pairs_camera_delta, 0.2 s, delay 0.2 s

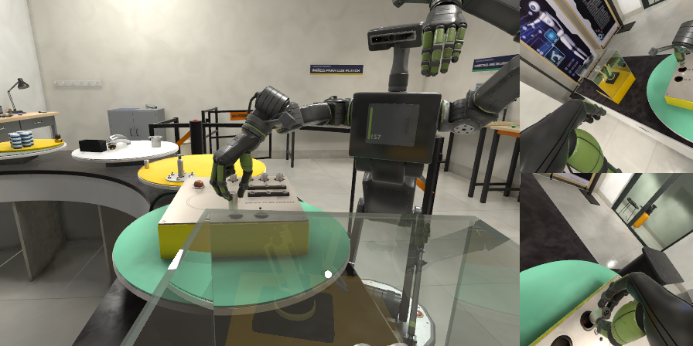R -60 46 692, 0 96 27, -90 12 -42, 14, tips 15 32 124, 24 60 124, 6 61 125, -10 43 56, -22 42 51. L 369 -225 668, 0 96 27, 47 -24 85, 96, tips 15 12 123, 21 -106 124, 4 -106 125, -13 -107 122, -28 -104 102. Base. Camera 464, 0 -96 -27

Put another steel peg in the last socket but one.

R: position x=+4 y=+2 z=+1 grip=-14 thumb thumb_x=+1 thumb_y=+12 thumb_z=-4 index index_x=-1 index_y=-4 index_z=-1 middle middle_x=+0 middle_y=-9 middle_z=-4 ring ring_x=+0 ring_y=+0 ring_z=+0 little little_x=+0 little_y=+0 little_z=+0 | L: position x=+0 y=+0 z=+0 rotation rx=-0.1 ry=+0.0 rz=+0.0 | base forward=+0 left=+0 turn_left=+0.0
